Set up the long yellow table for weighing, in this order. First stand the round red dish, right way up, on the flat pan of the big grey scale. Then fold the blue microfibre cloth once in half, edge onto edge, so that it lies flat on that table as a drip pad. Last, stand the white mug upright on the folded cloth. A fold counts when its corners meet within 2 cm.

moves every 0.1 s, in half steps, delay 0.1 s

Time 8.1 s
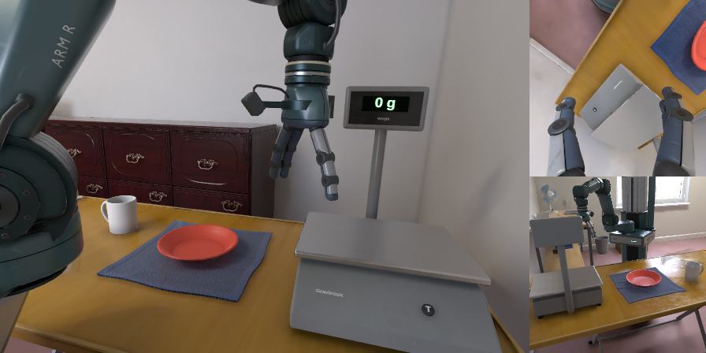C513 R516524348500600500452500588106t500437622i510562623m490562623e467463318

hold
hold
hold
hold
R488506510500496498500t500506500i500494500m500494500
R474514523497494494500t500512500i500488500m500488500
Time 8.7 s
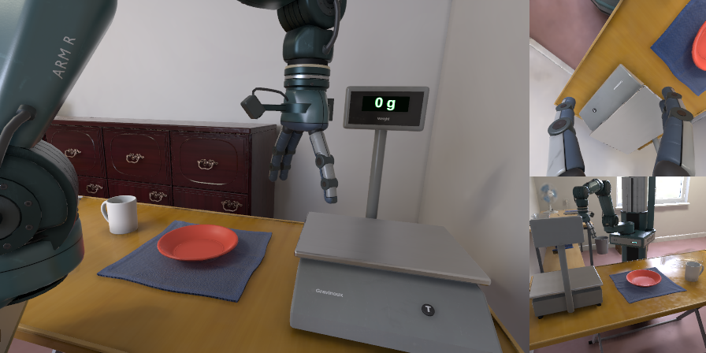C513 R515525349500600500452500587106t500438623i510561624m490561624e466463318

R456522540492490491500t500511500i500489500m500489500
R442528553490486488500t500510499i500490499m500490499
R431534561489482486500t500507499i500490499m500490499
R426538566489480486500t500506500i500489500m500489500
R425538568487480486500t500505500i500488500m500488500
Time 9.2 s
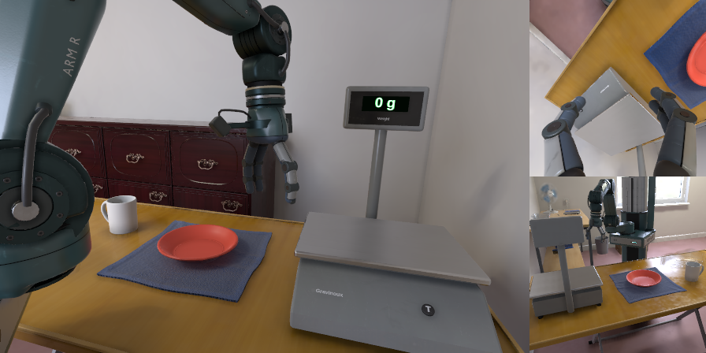C513 R499533364513599491441515579076t500453622i510543623m490543623e457461325

R425538568487482486500t500506500i500488500m500488500
R425538568489482486500t500507500i500488500m500488500
R424538566489480486500t500508500i500488500m500488500
R426538566489480486500t500509500i500488500m500488500
R427538568489482486500t500509500i500489500m500489500
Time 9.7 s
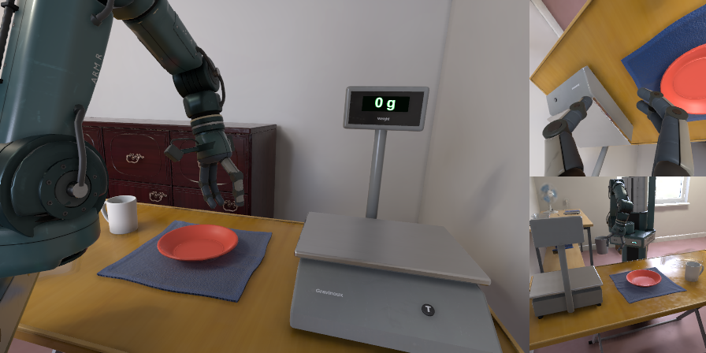C513 R478544382529594484431532564049t500463622i510526623m490526623e449463342

R425538568487482486500t500509500i500495500m500495500
R424538566487480486500t500512500i500496500m500496500
R426538566489480486500t500512500
R426538566489482486500t500506499i500494499m500494499
R426538566489482486500t500503500i500499500m500499500
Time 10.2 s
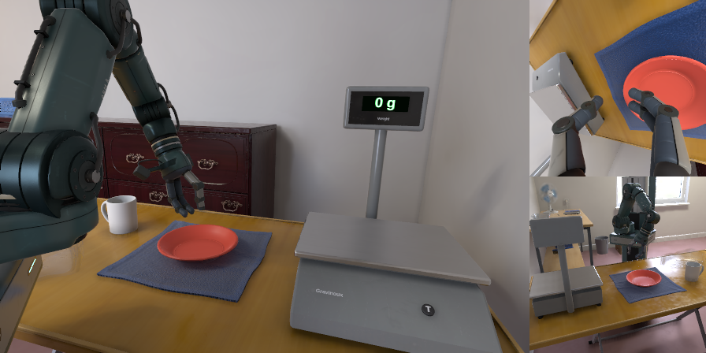C513 R460554399544588480427548548028t500477622i510519623m490519623e435472366

R425538568489480486500t500506499i500496499m500496499
R427538568489480486500t500514496i500491497m500491497
R426538566489480486500t500501500i500501500m500501500
R431536561489482486500i500504501m500504501
R440532553492484487500
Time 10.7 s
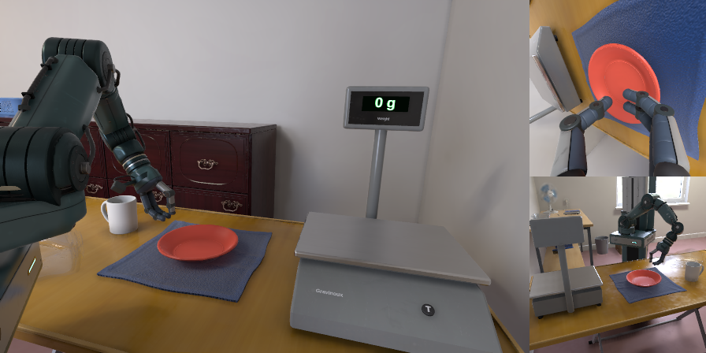C513 R438565420561577480428564527018t500483621i510516622m490516622e416489385

R456522538494488491500
R472512523497492494500
R488506510
R496502503500498500500
hold
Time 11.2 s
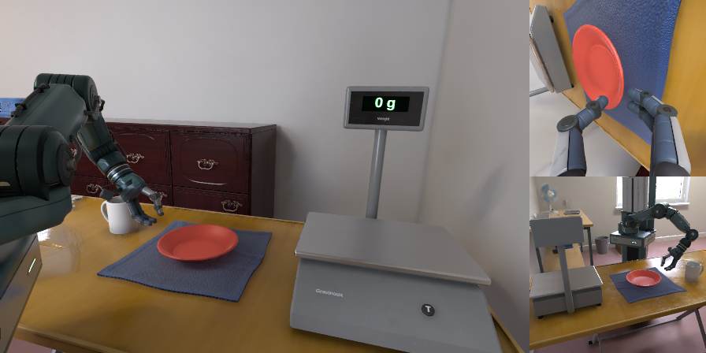C513 R431569426566573481430568520024t500480622i510519623m490519623e408497390

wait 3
R499498496
hold
R499498496
hold
hold
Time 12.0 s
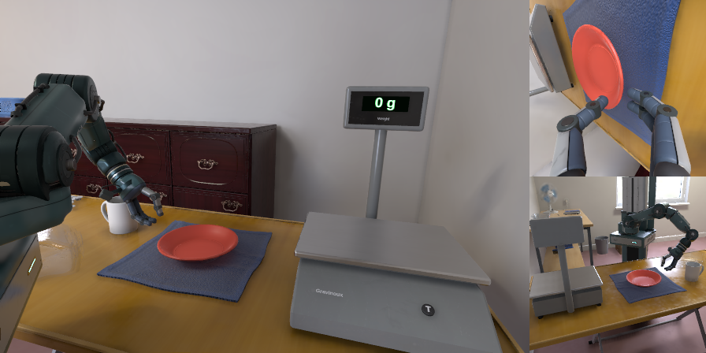C513 R431569426566573481430568520024t500480622i510519623m490519623e408496390

R502498498
R505504495
R511514494
R519524491
R526536487
R529538489
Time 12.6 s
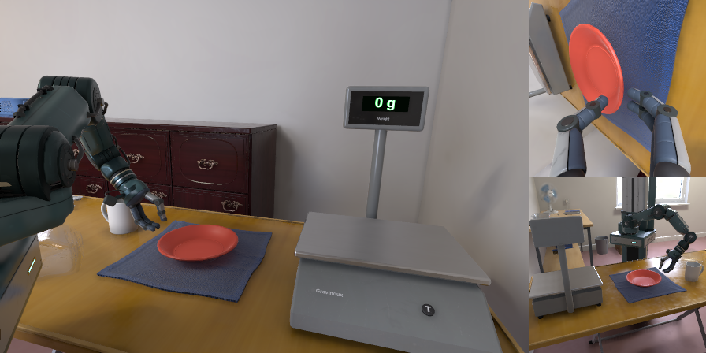C513 R436576424566573481430568520024t500480622i510519623m490519623e410498390

R525530492
R519522491
R517518491
R511512494
R506504497
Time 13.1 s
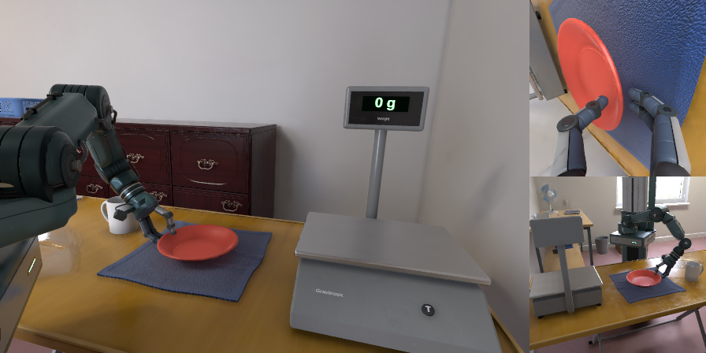C513 R440581423566573481430568520024t500480622i510519623m490519623e413501391

hold
hold
Rt500504500i500495500m500495500
hold
Rt500505500i500495500m500495500
Rt500504500i500495500m500495500
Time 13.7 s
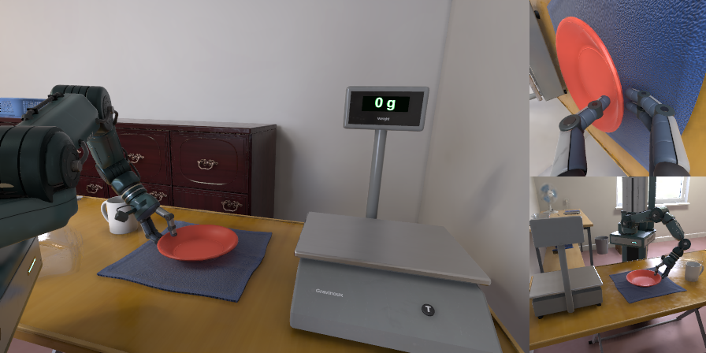C513 R440581423566573481430568520015t500485622i510514623m490514623e414501391

Rt500504500i500495500m500495500
Rt500504500i500495500m500495500
Rt500504500i500495500m500495500
Rt500504500i500495500m500495500
Rt500505500i500495500m500495500
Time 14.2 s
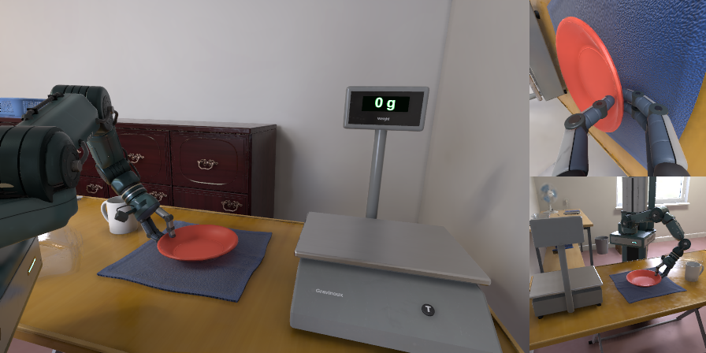C513 R440581423566573481430568520002t500491622i510507623m490507623e414501391

Ri500495500m500495500
R500490498
R502476498t500508496i500493497m500493497
R506458497t500517490i500487492m500487492
R507442495t500523485i500482489m500482489
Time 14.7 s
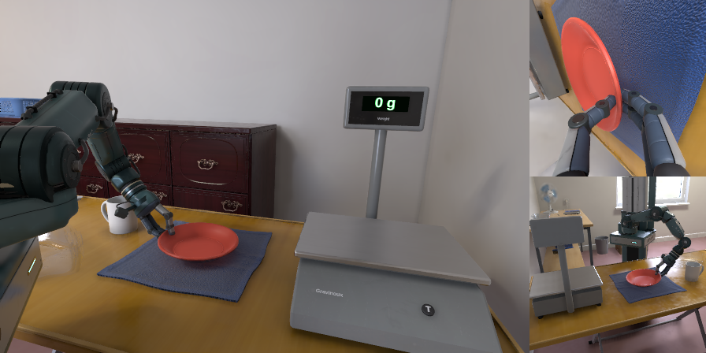C513 R441576423565573481430568520000t500492622i510504623m490504623e414497390

R507440495i500483490m500483490
R507452495t500523486
R504472497t500522486
R500488498i500483491
R500496498
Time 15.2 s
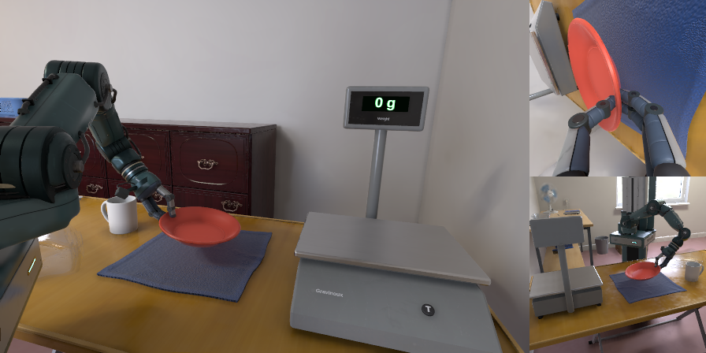C513 R442566422565573481429568520000t500493621i510504622m490504622e416491387

R500498498
hold
R506492497500500498500
R519484493
R536470488499500496500
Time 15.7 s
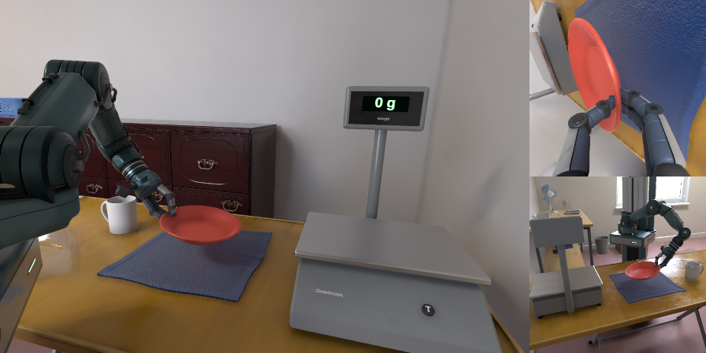C513 R445564422566573481430569520000t500493621i510504622m490504622e417490386

R554456482499500494500
R567446478499500494500
R579442474499500492500
R585444473499500492500
R589452472497500494500
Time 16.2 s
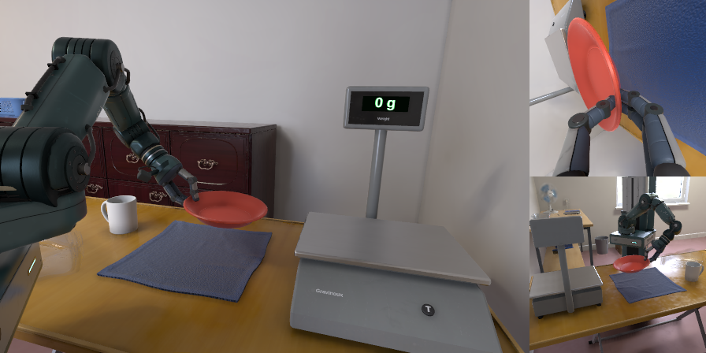C513 R463551417570569481434572519000t500493621i510504622m490504622e428481379

R594464471497500494500
R598476471
R598486471
R598494471
R600500470
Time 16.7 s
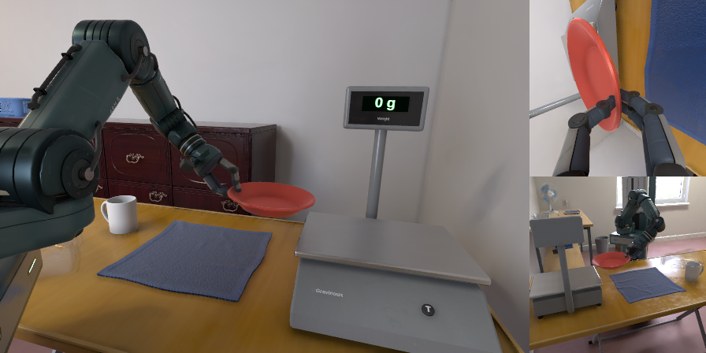C513 R491546409571567480435574518000t500493621i510504622m490504622e443477372

R600500468
R600500468
R600502470
R600502470
R598500469
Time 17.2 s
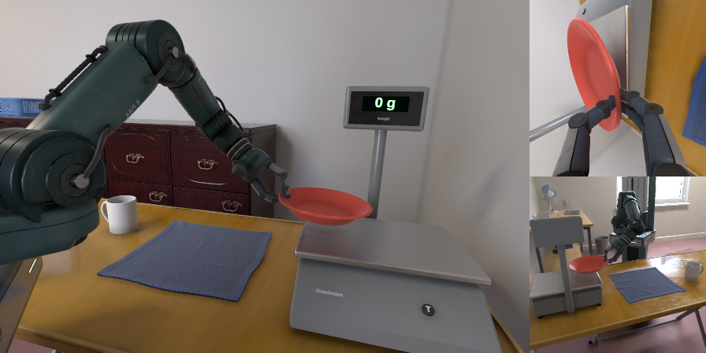C513 R519547402571567479435574518000t500493621i510504622m490504622e459480367

R594502471502500498500
R589510472
R569520478
R540534487
R517536493
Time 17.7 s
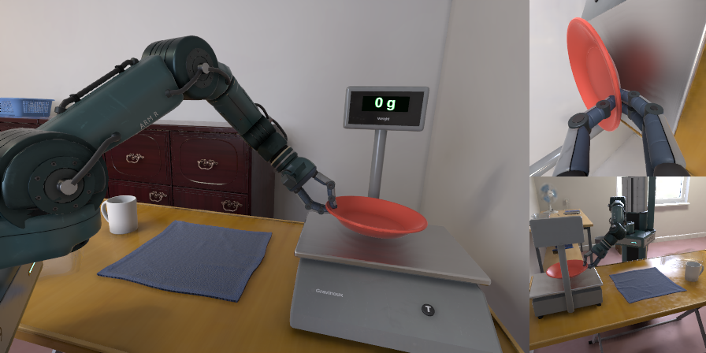C513 R540552396571567480436574518000t500493621i510504623m490504622e470487365

R506528497
R500516498t500512494i500491496m500491496
R498508498t500499500i500499500m500499500
Rt500498500i500501500m500501500
Rt500498500i500503500m500503500
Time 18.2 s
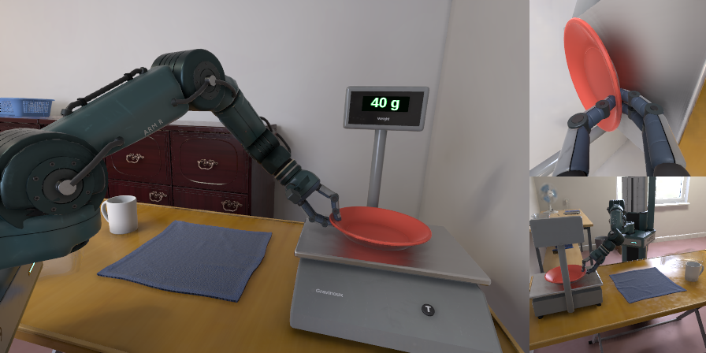C513 R540556396572567480436574519000t500491622i510505623m490505623e471489366

Rt500497499i500504499m500504499
Rt500493500i500510500m500510500
Rt500492500i500510500m500510500
Rt500495501
hold
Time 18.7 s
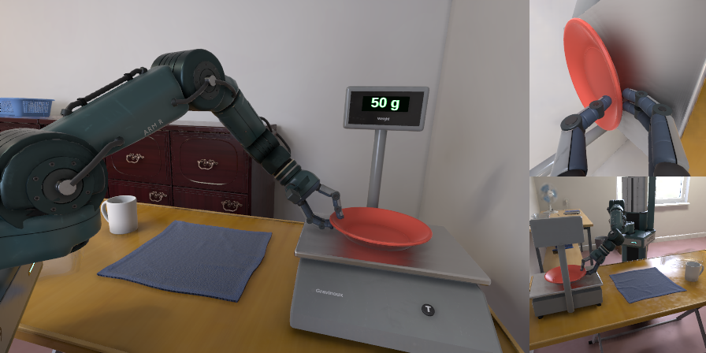C513 R540556396572567480436574518018t500483622i510516623m490515623e471489366

Rt500499500
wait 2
R488486500
R472476505
R457468508501500504500
R440468506501500508500t500495500i500505500m500505500
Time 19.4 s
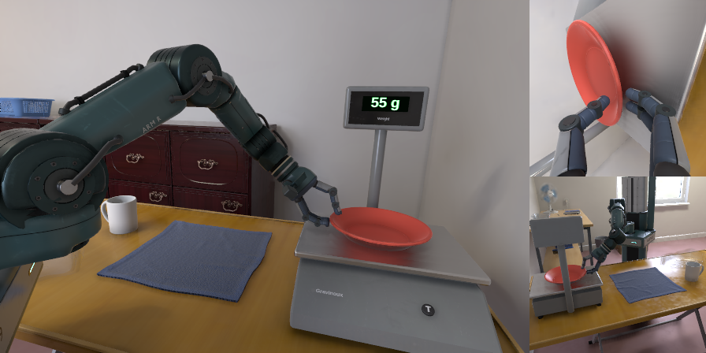C513 R535552397571568480435574519020t500482622i510517623m490517623e468485366

R423480501504500513500t500488500i500512500m500512500
R408492498506500521500
R400498495507500527500t500493500
R397502494509500529500i500503500e469470475
R395506494509500527500
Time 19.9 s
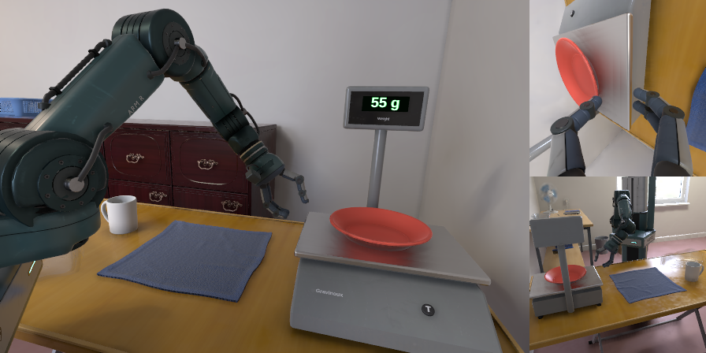C513 R513550397559579484423561521042t500471622i510528623m490528623e458474360

R397510492507500527500
R395514494506500525500
R398518496506500523500
R398522496506500523500
R399526493506500521500
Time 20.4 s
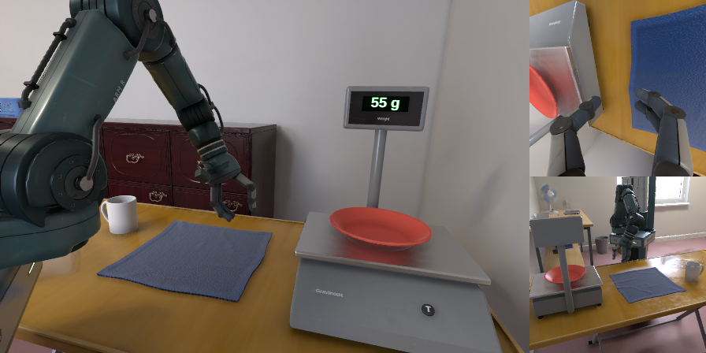C513 R484554396539591490412541524043t500471622i510528623m490528623e449469355

R400530495505498519500
R400532495503498518500
R402534495503498516500
R404536495505498515500
R404538495505498515500
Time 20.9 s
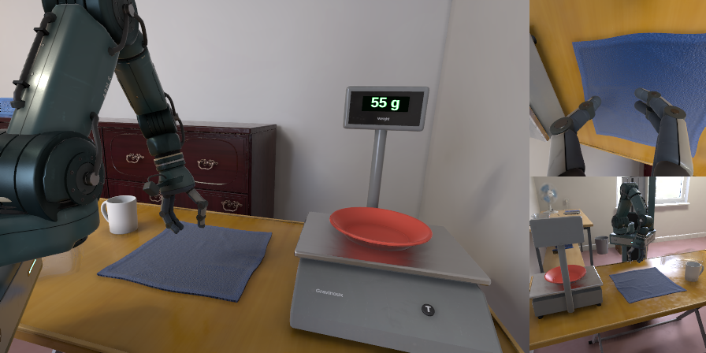C513 R454564395523597494406524524043t500471622i510528623m490528623e440468357

R404538495503498516500
R404536495503498516500
R406536494504496513500
R412534495504496513500
R422530495502498514500
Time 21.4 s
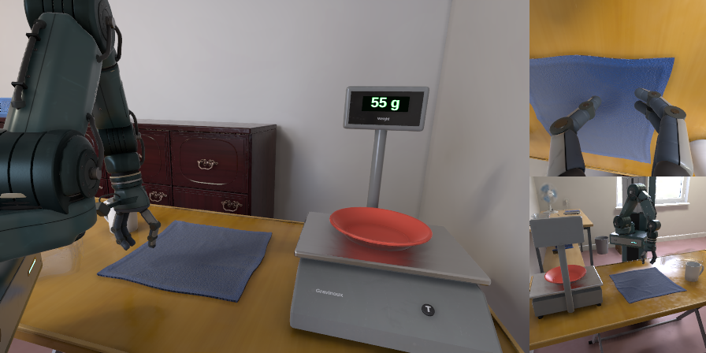C513 R428575393510599498403511522043t500471622i510528623m490528623e429471363

R442522496502500510500
R463512496503500506500
R481506497
hold
hold
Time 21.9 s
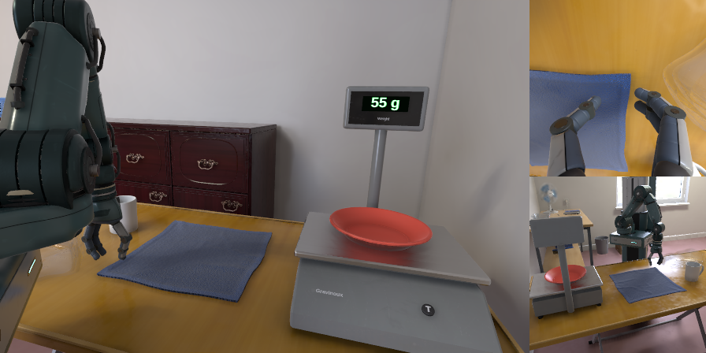C513 R418578393506600499403506522043t500471622i510528623m490528623e424472365

hold
R494510501
R490522502500502500500
R492526501
R494526501500502500500
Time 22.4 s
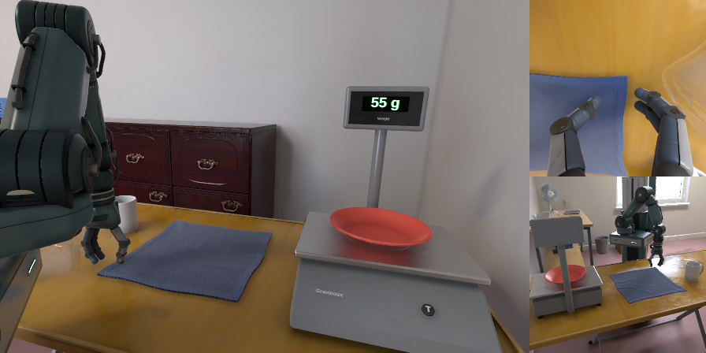C513 R417582394506600499403506523043t500471622i510528623m490528623e423475368

R496522501
R498518500t500502500i500498500m500497500
R502510498t500504500
R506504497t500508499i500495500m500495500
R510504496500500502500t500511497i500492499m500492499
